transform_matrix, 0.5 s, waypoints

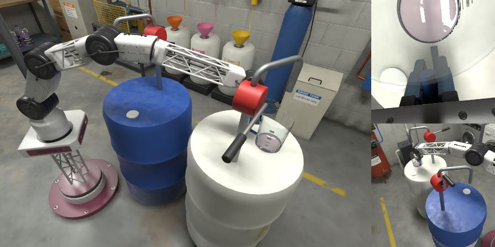R 1141 -425 1008, 25 -23 -94, -67 -74 0, 14. Camera 701 -1079 1645, 12 73 -68, 99 -16 0
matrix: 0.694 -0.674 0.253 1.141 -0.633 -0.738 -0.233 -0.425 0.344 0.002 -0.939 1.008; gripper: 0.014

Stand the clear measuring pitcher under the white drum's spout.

matrix: 0.694 -0.674 0.253 1.140 -0.633 -0.739 -0.233 -0.425 0.344 0.002 -0.939 1.007; gripper: 0.060
